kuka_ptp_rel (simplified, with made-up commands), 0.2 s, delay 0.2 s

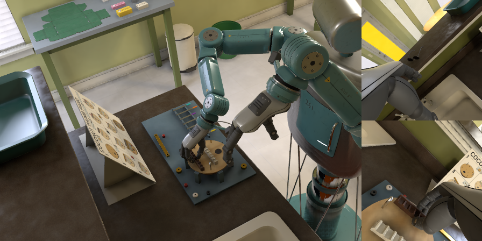R joints 100 39 -107 108 49 -66 84, 541 -155 86, 3 0 -100, 100 -2 3, 10, tips 15 34 124, 21 59 125, 5 60 125. L joints 126 20 -56 45 63 -108 19, 564 240 525, 0 0 -100, -100 0 0, 96, tips 15 12 123, 21 -106 124, 4 -106 125. Torso joints 354. Base. Camera 876 701 1137, -25 -69 -68, -89 44 -13

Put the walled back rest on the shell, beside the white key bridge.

R: GRIP(13.4)
R: SET_thumb({thumb_x -1.9, thumb_y -13.7, thumb_z 4.3})
R: SET_index({index_x 0.3, index_y 10.9, index_z 2.9})
R: SET_middle({middle_x -0.2, middle_y 6.1, middle_z 1.9})
